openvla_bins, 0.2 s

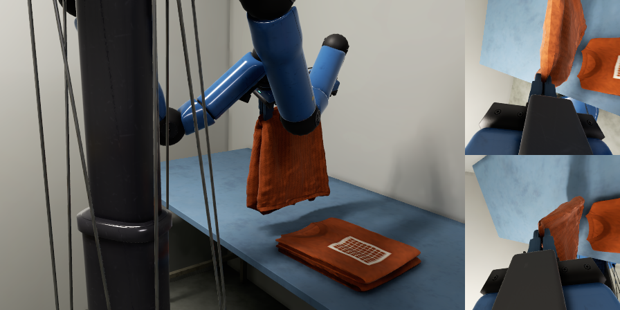R 264 -156 1529, -16 72 68, 56 63 -54, 8. L 99 -122 1396, 5 62 78, 56 63 -54, 7. Base. Camera 1435, 1 -97 -26

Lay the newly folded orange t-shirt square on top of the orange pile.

128 128 128 128 128 128 15 128 128 128 128 128 128 11 115 116 128
